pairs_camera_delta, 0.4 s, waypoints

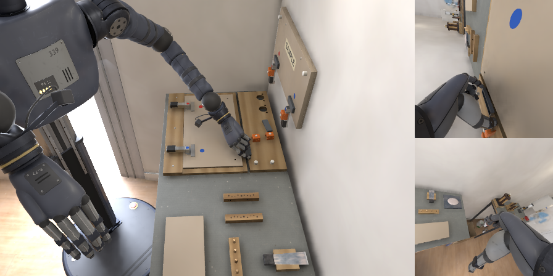R -215 139 537, 1 69 72, 77 45 -45, 96, tips 15 -12 123, 21 106 124, 4 106 125, -13 107 122, -28 104 102. L 149 37 1205, 73 46 51, -4 -72 69, 53, tips 15 0 124, 15 -93 125, 7 -43 74, -10 -40 66, -21 -39 60. Base. Camera 1783, -1 -69 -72

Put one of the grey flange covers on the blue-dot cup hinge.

R: position x=+0 y=+0 z=+0 | L: position x=-2 y=-1 z=+1 rotation rx=+0.0 ry=+0.0 rz=+0.0 grip=-1 thumb thumb_x=+0 thumb_y=-2 thumb_z=+0 index index_x=+0 index_y=+1 index_z=+0 middle middle_x=+0 middle_y=+0 middle_z=+0 ring ring_x=+0 ring_y=+0 ring_z=-1 little little_x=+0 little_y=+0 little_z=-1
